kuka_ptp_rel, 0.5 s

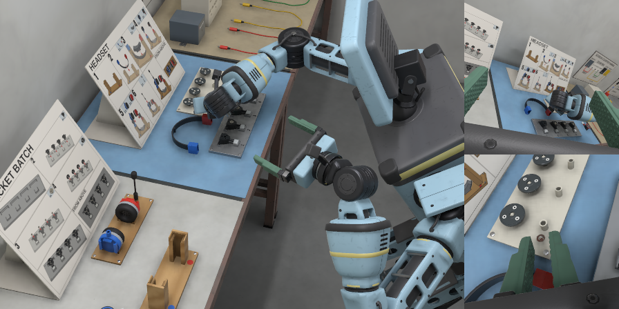R joints 124 46 -98 91 -135 109 120, 606 -438 53, 15 -77 -62, -98 -20 0, 18. L joints 98 48 -17 135 -107 63 49, 479 149 393, 67 -74 -7, -67 -64 36, 110. Torso joints 264. Base. Camera 684 1286 1350, -7 -75 -66, -100 7 3

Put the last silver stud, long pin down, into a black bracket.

R: PTP_REL {A1 3.05, A2 7.16, A3 -6.79, A4 6.78, A5 -4.59, A6 -13.65, A7 -7.22}
L: PTP_REL {A1 -0.42, A2 0.06, A3 0.01, A4 0.11, A5 -0.14, A6 -0.19, A7 -0.08}
SET_torso({t1 1.6})
